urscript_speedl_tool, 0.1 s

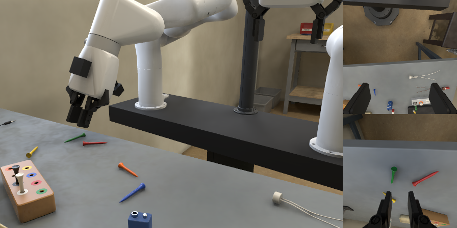R -206 207 642, -32 90 -29, 84 12 -53, 27. L 203 28 545, 0 100 0, 82 0 -57, 89. Camera 273, 0 31 95, 100 0 0

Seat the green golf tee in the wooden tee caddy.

speedl(in_tool([0.061, -0.050, 0.016, -0.11, 0.13, 0.53]), a=5) # right
rq_move(178) # right
speedl(in_tool([0.000, 0.000, 0.000, 0.00, 0.00, 0.00]), a=5) # left
rq_move(0) # left
